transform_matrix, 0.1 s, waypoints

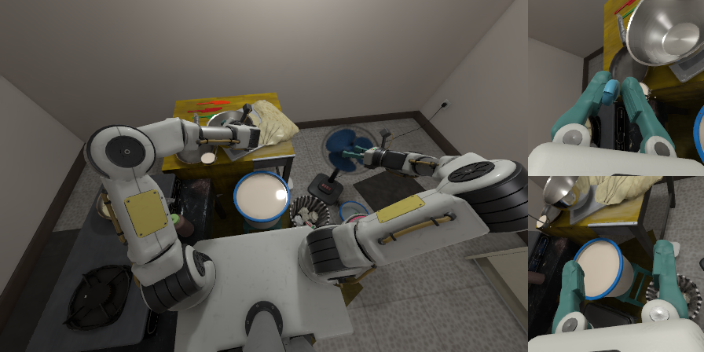R 414 -417 954, 73 49 -47, 42 -87 -26, 72. L 558 58 1017, 81 40 -44, -17 -55 -82, 10. Camera 11 -11 1488, 53 -7 -84, -14 -99 0
right matrix: 0.534 0.419 0.734 0.414 0.008 -0.871 0.492 -0.417 0.845 -0.257 -0.468 0.954; gripper: 0.072
left matrix: 0.568 -0.169 0.805 0.558 -0.733 -0.548 0.403 0.058 0.373 -0.820 -0.435 1.017; gripper: 0.010

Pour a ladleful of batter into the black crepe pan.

right matrix: 0.535 0.420 0.734 0.415 0.011 -0.871 0.490 -0.418 0.845 -0.254 -0.471 0.953
left matrix: 0.565 -0.212 0.798 0.602 -0.750 -0.535 0.389 0.096 0.344 -0.818 -0.461 1.017; gripper: 0.000
